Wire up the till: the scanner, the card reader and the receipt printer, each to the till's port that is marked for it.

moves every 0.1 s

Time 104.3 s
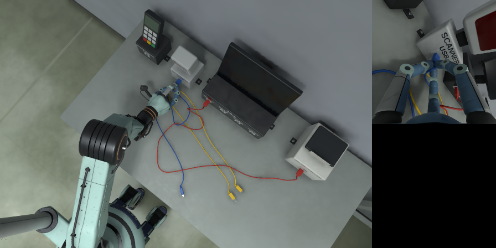C581 R483789333558534574578453459003t500490646i509505646m493503648e442684265

R501499500t500496499i501501499m498502497
Rt500489501i509505501m489508499
Rt500488501i511507502m488509500
R498498497
R495497495t500497500i504503501m495503501
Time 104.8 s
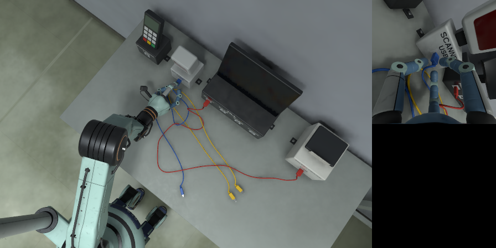C581 R483789333558534574579453460026t500478647i518510647m482511646e442683265

R493495492
R491493489500501500500t500501500
R491490489
R492490490
R496495494
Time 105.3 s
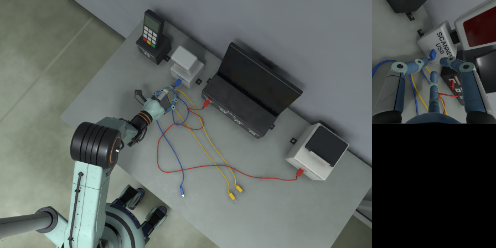C581 R478784327559534573578453459028t500478647i519511647m481511647e440679263

hold
R500500500
hold
R500498498t500495500i504502500m496502500
R500491490500501501500
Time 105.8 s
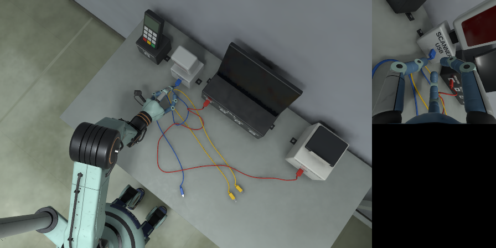C581 R478784326559534573578453459033t500476647i521512647m479512647e439678262

R503483479500504503500
R514482468500508506500
R526486459500511509500
R534491456499514511500
R538495456498518511500
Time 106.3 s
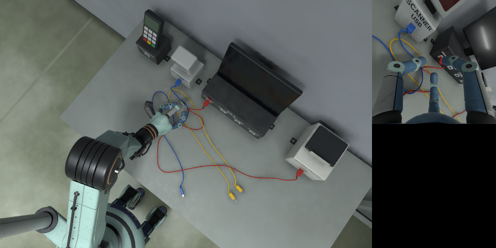C581 R490776306566544561575465444038t500473647i523513647m477513647e443665251

R538496458498521512500
R537496459497523512500
R535496462495525511500
R532497466495525509500
R527497471495523508500
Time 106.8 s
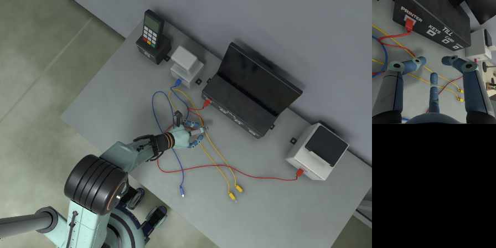C581 R509775284575561526551473418038t500473647i523513647m477514647e448656240

R525497474495522507500
R523498476495521505500
R523498477495521504500
R524498476495522504500
R526498474494523503500
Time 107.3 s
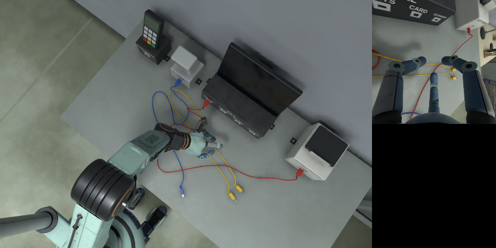C581 R522774269572569491517469406038t500473647i523513647m477514647e452656237

R528498471494524502500
R531498468494526501500
R534498464494527500500
R536498461494527499500
R538498459495525497500
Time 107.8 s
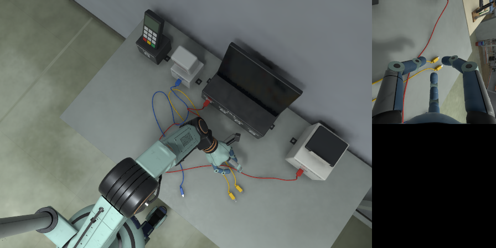C581 R540773248556567452473460413038t500473647i523513647m477513647e464664238

R540498457496523495500
R540497457496520494500
R537497459497516495500
R532498465498512495500
R525498472498508496500
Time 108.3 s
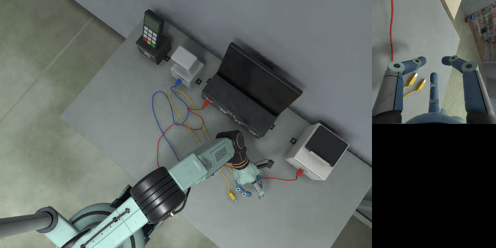C581 R558772226543560432444459428038t500473647i523513647m477513647e479674233

R514499485499504498500
hold
hold
hold
R500500500
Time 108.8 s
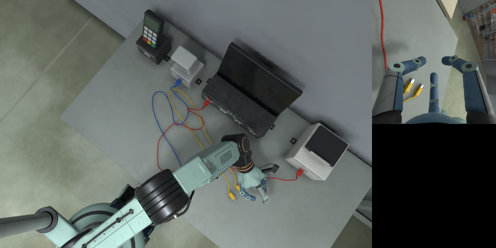C581 R561771224542559431442460430038t500473647i523513647m477513647e481675232

B500504500
B500510500
B500517500
B500524500
B500529500
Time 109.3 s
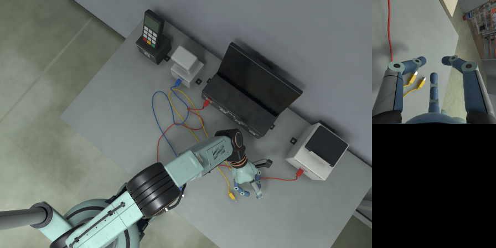C581 R554771229542559431442460429038t500473647i523513647m477513647e476675236

B500531500
B500532500
B500532500
B500530500
B500525501
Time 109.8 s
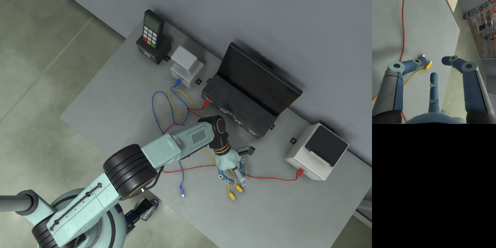C581 R540771240542559431442460429038t500473647i523513647m477513647e462675247

B500520501
B500513500
hold
hold
R501500499500500500500
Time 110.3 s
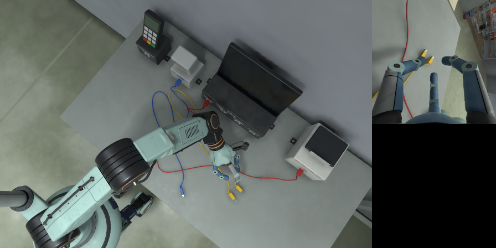C581 R537771242542559431442460429038t500473647i523513647m477513647e457675250

hold
R499500501
hold
hold
R501514500
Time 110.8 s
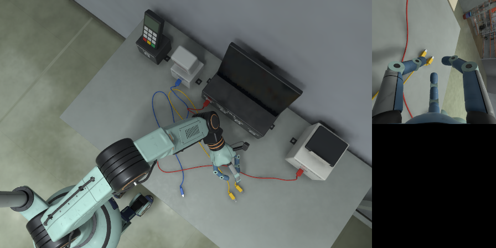C581 R537772242543559431442460429038t500473647i523513647m477513647e457675250

R501527500
R502530500
R502524500
R500514499
hold
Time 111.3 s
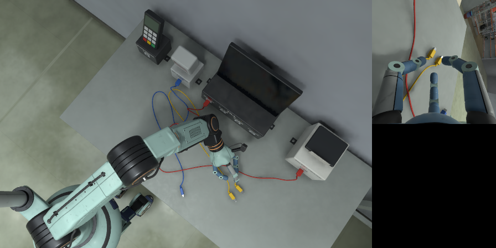C581 R537784242542559431442460430038t500473647i523513647m477513647e461683253

hold
R500500500
R501501499
R504504494
R508508488500501500500
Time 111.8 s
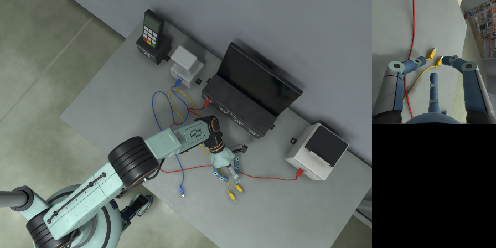C581 R539785241542559431442460430038t500473647i523513647m477513647e462684252

R511512483500502500500
R512514481500502500500
R510515483
R507514486500501500500
R505513491
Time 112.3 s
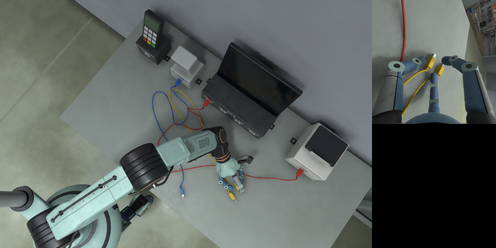C581 R543792232540559430440459432038t500473647i523513647m477513647e468690249

R504510495t500506500i494497500m505497500
R501507497t500512500i489494500m511494500
R500505499t500512500i489494500m511494500
Rt500502499i496498498m503497498
Rt500506498i492495496m507495496
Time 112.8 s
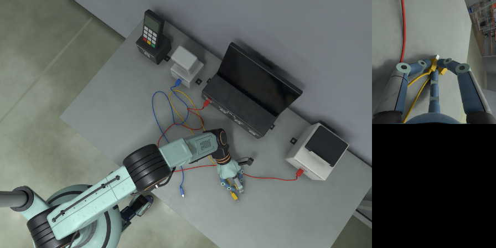C581 R544795231540559430439459432016t500484647i513508647m487509647e469693249

Rt500509496i489493494m510492494
Rt500510496i489493495m510493495
hold
Rt500505498i496498498m506495497
hold
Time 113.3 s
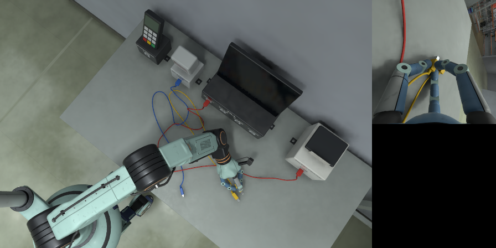C581 R544795231540559430439459432009t500486646i508505644m488508645e469693249

hold
Rm506495497
hold
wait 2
R500498500
R500495500
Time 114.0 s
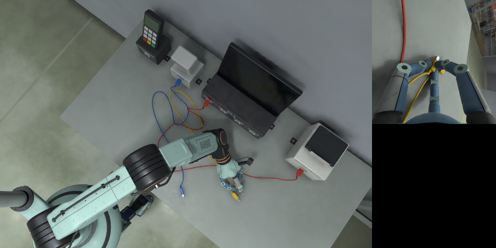C581 R544795231540559430439459432009t500486646i508505644m488508646e469692249

R501491500
R501489500
R500487500
R500486500
R500487500
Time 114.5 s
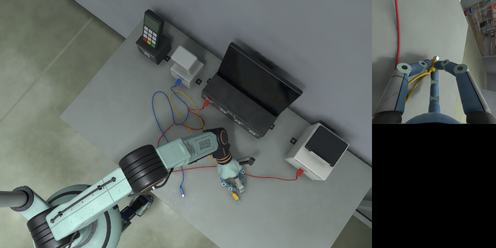C581 R544789231540559430440460431009t500486646i508505644m488508646e467688248

R500490500
R500493500
hold
hold
hold
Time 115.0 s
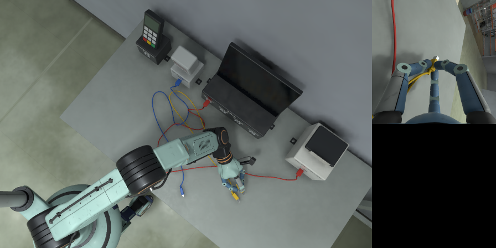C581 R544786231540559430440459431009t500486646i508505644m488508646e466686247

R500488500502499500500
R499474500506497499500
R497460500512493498500
R495452500517489498500
R489450502520486498500t500507497i496497498m508494496
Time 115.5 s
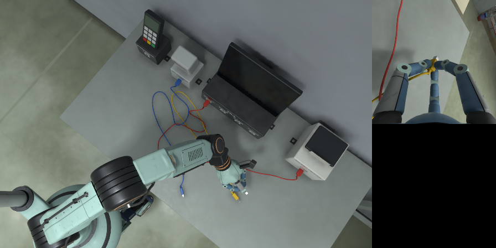C581 R543770231548568445446473420009t500486646i508505644m488508646e457667239

R483453506521484498500i494497497m509493495
R476459511521483498500t500508496i494496497
R471465514521482498500
R469474518521482498500
R471481523520481499500i495497497
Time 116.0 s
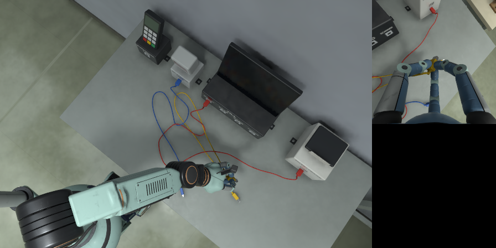C581 R529749241563578497479514403008t500486646i507504644m489508645e431642223

R475489529520481500500
R480495534521481500500
R487502538521481500500
R492507541521480501500
R498511541521481501500
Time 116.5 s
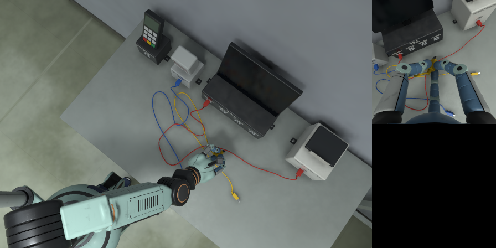C581 R521747262555569547513549414008t500486646i507504644m489508645e427640219

R501514541522481501500
R503517540522482501500
R504521540523482502500
R506530537523483503500
R507539531523484503500
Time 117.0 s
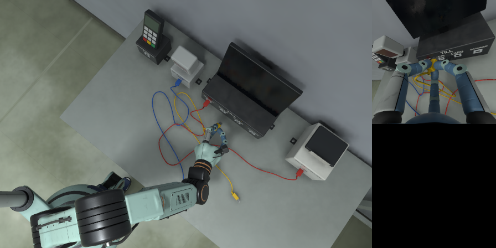C581 R522758284532542585533579448008t500486646i507504644m489508645e452656223

R507546521523487504500
R507550512521490504500
R506545504517494502500
R504536500512496501500
R502520499506498501500t500506497i496498498m506493496
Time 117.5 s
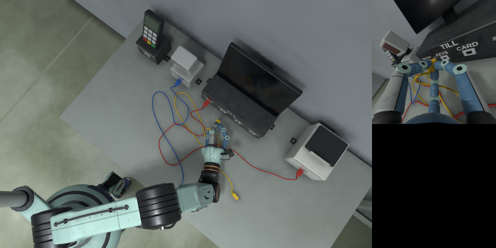C581 R524778289517517597535591478008t500486646i507504644m489508645e477688225

Rt500505498i498499499m505494497
hold
R500501500
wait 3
R501500500
hold
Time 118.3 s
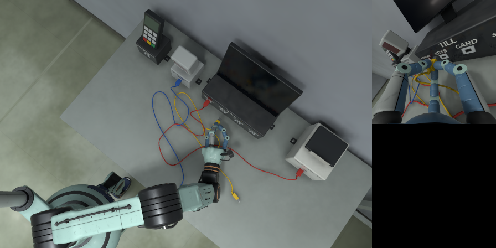C581 R525779289517515597535592480008t500485646i507504644m489508646e478691225

hold
hold
R509508493
R520516486
R526521482
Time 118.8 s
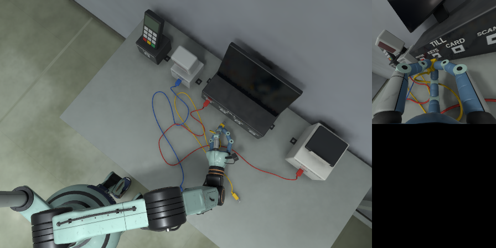C581 R529783286517515597535592480008t500485646i507504644m489508646e480695223

R527520483
R522515492
R517509501
R510504504
Rt500507497i496498498m508495496
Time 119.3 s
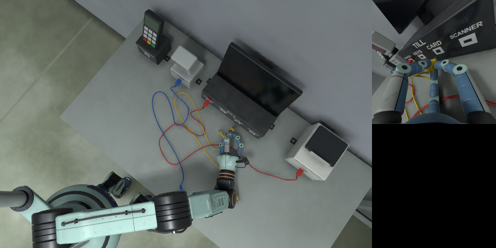C581 R540790283516515597535592480008t500485646i507504644m488507646e484706220

Rt500508496i495497497
Rt500509496i494497497m510494495
hold
R503500503i495497497
R506499506500499500500
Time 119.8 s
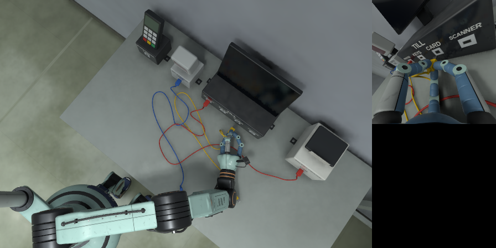C581 R540789284517516597534592479008t500485646i506504644m489507646e484706220

R507499507500498500500
R506500506
R504500505500499499500
R503500505
R502501505
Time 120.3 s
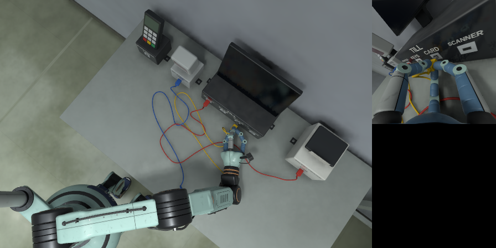C581 R543789287515516598535591480008t500486646i506504644m489508646e484708221

R501502504t500506498i498499499m506495497
R500502504t500507497i497498498m507494496
R500502504t500508496i495497497m509494495
Rt500509496i494497497m510493495
hold
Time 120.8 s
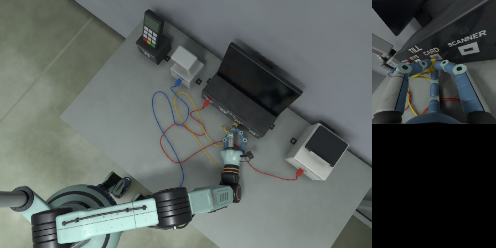C581 R543790288514516598535591480008t500486646i506504644m489508646e484709222

Rt500509496
Rm510493494
Rt500511495i492495495m512492493
R501502502502500501500t500512494i491494494m514491491
R502502503503500503500t500513494i490494494
R502502503503500503500
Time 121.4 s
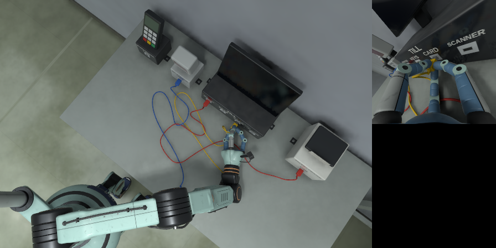C581 R543790288514515598533593481007t500486646i506503644m489507646e485710222

R502502504502501501500
R501501505499502497500
R501501506496504494500
R501501506496508494500
R500501506497511494500
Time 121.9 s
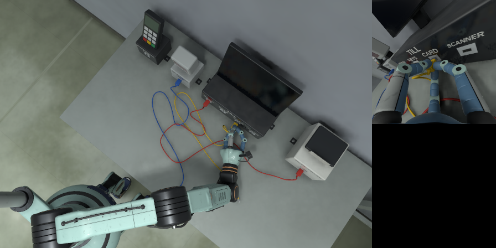C581 R544790288521517596536590476006t500486646i505503644m490508646e483706223

R499501505499514497500
R499501504501515500500t500511494i493495495m512490492
R500502502503515502500
R500502502504515504500
R500501501502514503500t500512495i492495495m512490492
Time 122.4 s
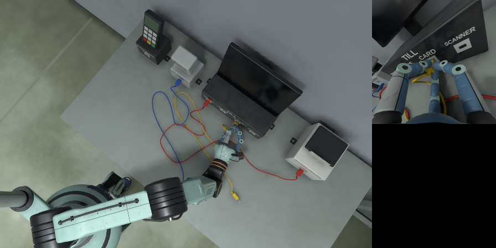C581 R544790289543516589529591469005t500486646i505503643m490509646e480701229

R500501501500511501500t500514494i490494494m514488491
R500501501500506500500t500514493i490494493m515488490
Rm514488490
R502500500500501500500t500512494i492495495m512489492
R501500500t500511495i493496496m511490493
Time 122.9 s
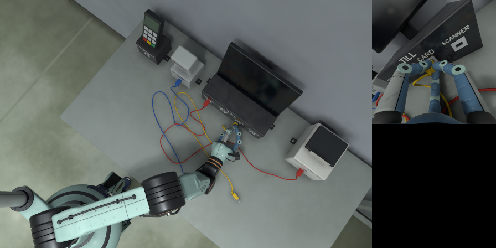C581 R543790289554516583524592467005t500487646i504502643m491509646e479699232

Rt500510495i494497496m510490493
Ri495497496m509490494
R501501501t500509496
R502501501i495497497m508491495
R503501502
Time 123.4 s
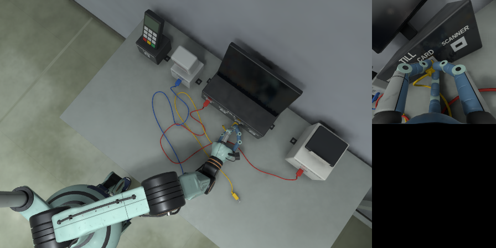C581 R544790289554516583524592467005t500487646i505503643m491509646e479699232

R503501503m509491494
R503501504
R504501505
R504501506
R504502506
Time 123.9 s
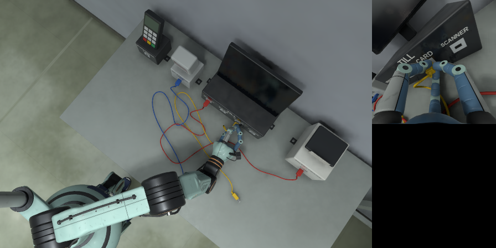C581 R545790289554516583523592467005t500487646i504503643m492510645e479700232

R504502507
R505502508
R505502508
R504502508
hold
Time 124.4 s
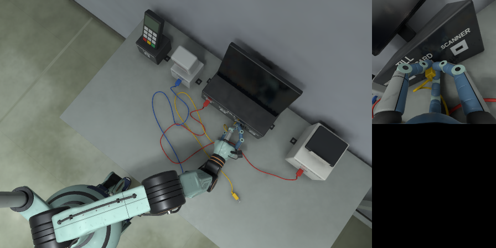C581 R546790291554515583523592468004t500487646i504502643m493511645e479701233

hold
Rt500510496i495497497
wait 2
R501502503t500507497i497499499m506490496
R501501502t500506497i499500499m504491497
R501501502
R501501501t500505498i499500500m504494497
Rt500503499i502501501m502495498
Rt500498500i508505503m497498500
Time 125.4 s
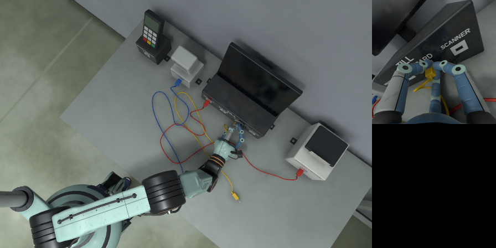C581 R546790291554516583523592467006t500487646i505503644m492511645e479700233

Rt500495500i511507503m493500501
Rt500495500m493500501
Rt500496500m492500501
Rt500496501m492499501
hold
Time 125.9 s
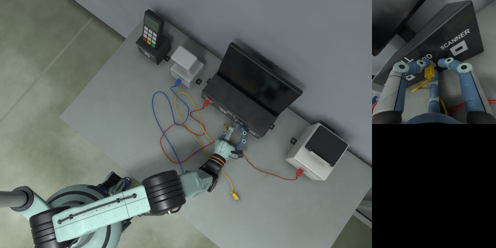C581 R546790291554516583523591467019t500482645i515509646m485509646e479700233

R499501501499500500500t500497502m494500502
R499500499493499502500t500497502m496501501
R498498498486498502500t500489502i507503501m490505501
R498496496482496495500t500489501i507503500m491507500
R498496496481493487500t500489500m494505500
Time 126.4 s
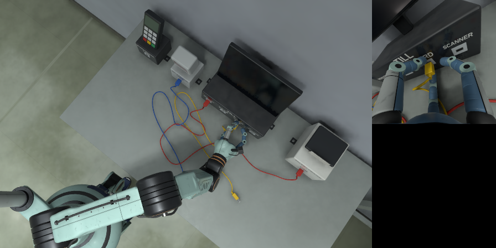C581 R545790290552530580526584452034t500474647i520511647m476511647e477693232

R498496496481491483500t500497500m500503500
R497496495482490482500t500503499
R496496496483490481500m502502500
R496496497485491481500m502502500
R494496497485491480500t500502500m502500500
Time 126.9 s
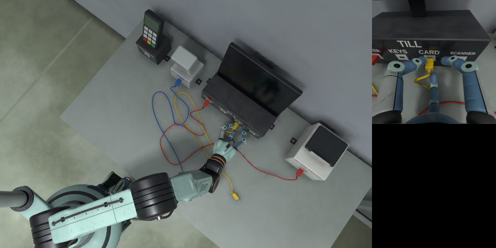C581 R543788287550539577562546437037t500474646i522512646m477514647e474686231

R494497496486491480500t500501500
R493497497486491479500m501499500
R493498497486491478500
R493497497486491478500
R492497496487492478500
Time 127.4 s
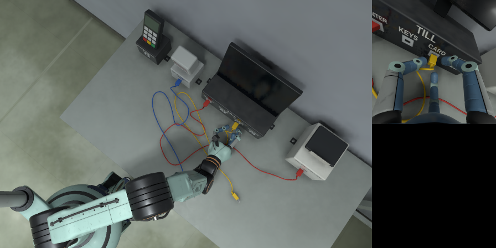C581 R540786285553539575581504441035t500474646i522512646m478513647e472683231

R492497496487493478500
R492498496487493478500
R492499496487494478500
R492500496487495479500
R495500498492496487500
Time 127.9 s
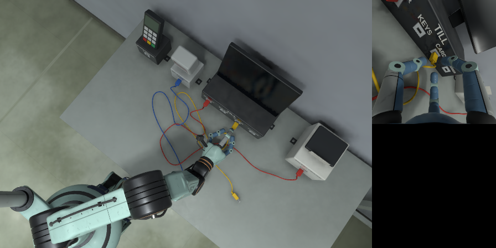C581 R535785283559535573578455458035t500474646i522512646m478513647e471681233

R498499500497498495500
hold
R500500500
R501502500
R506508502500497501500
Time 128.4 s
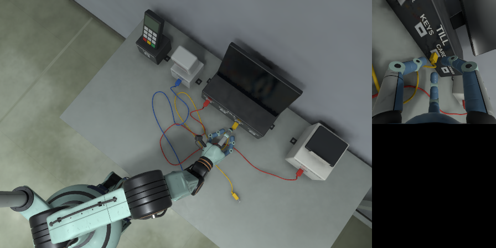C581 R536786283559534573578453459035t500474646i522512646m478513647e471682233

R511513505500493500500t500505500i496498500m504497500
R512513507500494500500
R511509508500496500500t500505500i496498500m505497500
R505503506t500505500i496498500m505497500
Rt500505500i496498500m505497500
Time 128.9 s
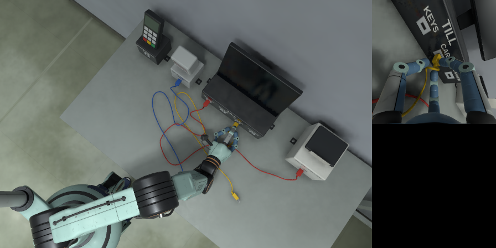C581 R540790287553534578581453466022t500481647i517510646m484509647e475688232

R500500500t500505500i496498500m505497500
Rt500505500i496498500m505497500
Rt500505500i496498500m505497500
Rt500505500i500501500m505497500
Rt500505500i501501500m505497500
